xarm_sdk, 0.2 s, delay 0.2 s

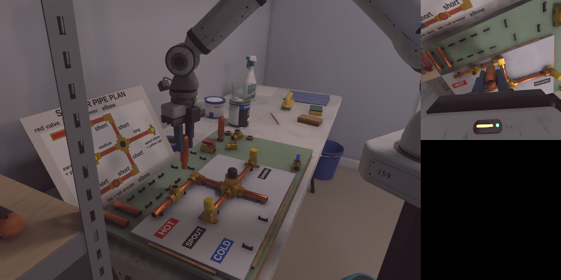R 514 -390 178, -1 0 -100, -96 -28 1, 24. Base. Camera 832 246 509, -49 -77 -40, -85 52 3
arm.set_servo_cartesian([514.0, -390.0, 178.2, 179.5, 0.0, -74.0])
arm.set_gripper_position(182)
base.move(0.0, 0.0, 0.0)

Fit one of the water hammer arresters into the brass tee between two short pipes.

arm.set_servo_cartesian([562.4, -344.3, 175.2, 179.8, 0.0, -74.0])
arm.set_gripper_position(0)
